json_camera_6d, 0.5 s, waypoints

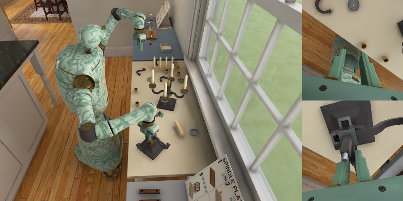R -18 204 1084, -1 74 67, 76 44 -48, 12. L -82 -391 1442, 0 74 67, 45 60 -66, 26. Base. Camera 1023, 0 -74 -68
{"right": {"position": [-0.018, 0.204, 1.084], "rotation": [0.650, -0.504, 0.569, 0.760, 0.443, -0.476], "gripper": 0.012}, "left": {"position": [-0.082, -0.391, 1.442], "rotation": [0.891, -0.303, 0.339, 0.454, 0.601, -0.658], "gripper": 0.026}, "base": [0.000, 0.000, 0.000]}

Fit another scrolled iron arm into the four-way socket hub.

{"right": {"position": [-0.018, 0.213, 1.093], "rotation": [0.649, -0.503, 0.571, 0.761, 0.443, -0.474], "gripper": 0.000}, "left": {"position": [-0.081, -0.391, 1.442], "rotation": [0.891, -0.302, 0.339, 0.454, 0.601, -0.658], "gripper": 0.026}, "base": [0.000, 0.000, 0.000]}
